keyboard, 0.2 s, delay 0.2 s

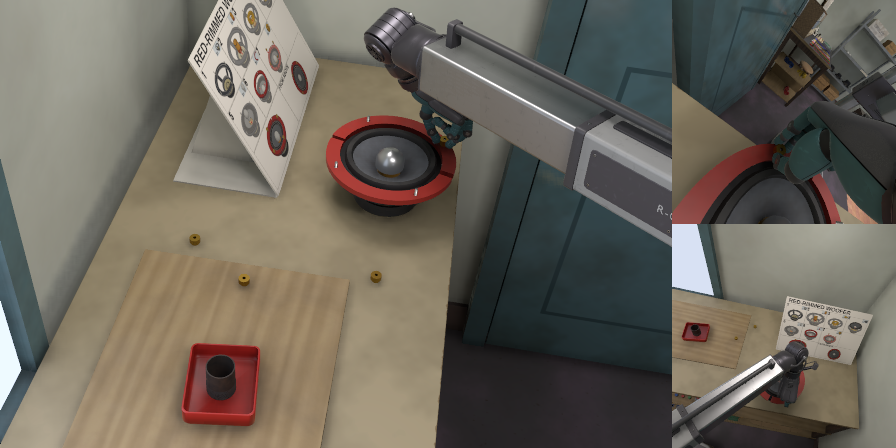R 251 945 1205, 1 100 1, 99 -1 -13, 9, tips 15 36 121, 24 61 123, 5 59 122, -8 29 64, -17 31 56. Base. Camera 1059, 5 70 72, 100 -7 0

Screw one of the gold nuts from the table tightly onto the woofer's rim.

> z7 thumb 0 -4 0 index 0 4 0 middle 0 3 0 little 1 0 0
